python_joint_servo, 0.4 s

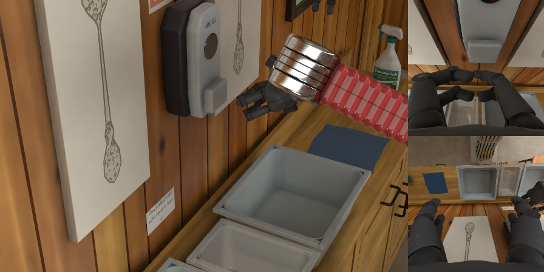R joints 145 28 -116 86 -44 98 140, 445 -158 1548, 0 0 -100, 0 100 0, 126, tips 18 -74 147, 18 74 147, -18 74 147, -18 -74 147. L joints 123 27 -125 127 -143 74 27, 562 100 1354, 89 1 -45, 0 -100 0, 0, tips 0 0 146, 18 -12 108, -18 -11 108, -18 11 108. Torso joints 692. Camera -64 1363 2141, 42 -73 -53, -87 -49 -1
right.servo_j([2.524, 0.497, -2.027, 1.500, -0.774, 1.715, 2.436])
right.gripper.move(0.126)
right.move_thumb(0.018, -0.074, 0.147)
right.move_index(0.018, 0.074, 0.147)
right.move_middle(-0.018, 0.074, 0.147)
right.move_ring(-0.018, -0.074, 0.147)
left.servo_j([2.150, 0.468, -2.187, 2.218, -2.498, 1.297, 0.477])
left.gripper.move(0.000)
left.move_thumb(0.000, 0.000, 0.146)
left.move_index(0.018, -0.012, 0.108)
left.move_middle(-0.018, -0.011, 0.108)
left.move_ring(-0.018, 0.011, 0.108)
torso.move(0.692)

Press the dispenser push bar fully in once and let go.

right.servo_j([2.524, 0.497, -2.027, 1.501, -0.773, 1.715, 2.437])
left.servo_j([2.018, 0.368, -2.231, 2.110, -2.778, 1.401, 0.599])
left.move_thumb(0.000, 0.001, 0.146)
left.move_index(0.018, -0.012, 0.109)
left.move_middle(-0.018, -0.011, 0.109)
left.move_ring(-0.018, 0.012, 0.108)
